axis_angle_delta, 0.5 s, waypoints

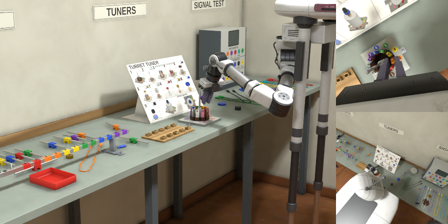R 536 266 94, 36 -12 -93, -32 -95 0, 17. Base. Camera -793 2336 659, 58 -78 -24, -80 -60 -1

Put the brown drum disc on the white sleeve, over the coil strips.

position: 8.7 -8.3 2.6; rotation: 0.11 0.78 0.62 3.3; gripper: 2.1
base: 0.0 0.0 0.0
